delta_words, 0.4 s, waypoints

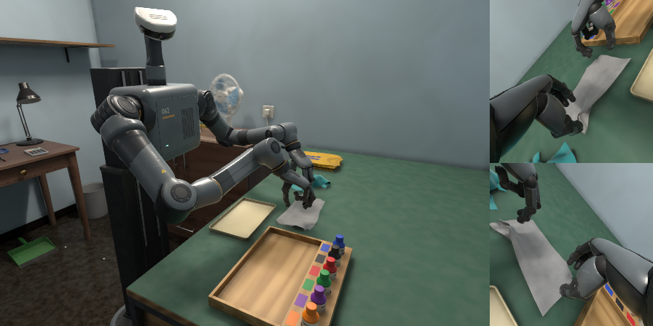R 179 458 895, 0 100 -1, 100 0 -7, 42, tips 17 17 124, 26 76 124, 6 76 124, -13 40 66. L 222 457 1072, 0 100 0, -60 0 80, 42, tips 17 -17 124, 26 -76 125, 6 -76 124, -13 -41 67. Base. Camera 536, 0 33 95, 100 0 0

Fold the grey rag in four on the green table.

R right 49 near 2 ccw 26 close 1t500499500i499499501m500500500r500500499 L left 4 down 1 near 22 cw 25 open 1t500500500i500500500m500500500r500500500 B500500500
